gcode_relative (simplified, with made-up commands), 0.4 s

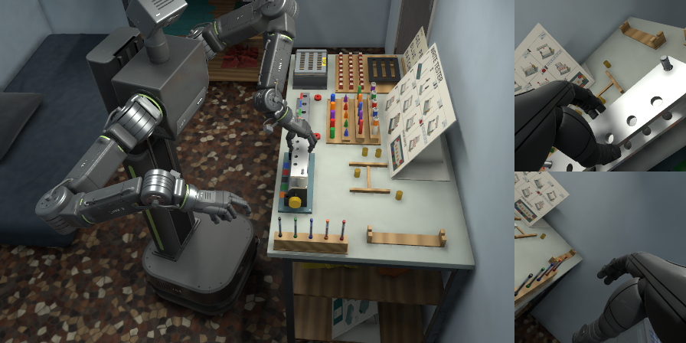R 442 -373 291, 31 14 -94, 85 40 34, 71, tips 13 -3 105, 20 81 105, 5 81 106, -8 34 56, -18 33 50. L 482 31 164, 1 -1 -100, -96 -27 0, 43, tips 13 -12 104, 20 -68 105, 5 -68 105, -8 -36 47, -18 -35 43. Base. Camera 831 -978 1190, -31 62 -72, 92 38 -7

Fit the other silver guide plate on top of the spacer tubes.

T1 G91 G1 X0.0 Y0.0 Z0.0 A0.0 B0.0 C0.0 S71.9
T2 G91 G1 X-3.4 Y1.5 Z-0.7 A0.0 B0.0 C0.0 S29.5
T2 M100 (thumb) -2.6 29.1 10.2
T2 M100 (index) 0.9 -15.0 2.7
T2 M100 (middle) 0.5 -16.1 4.6
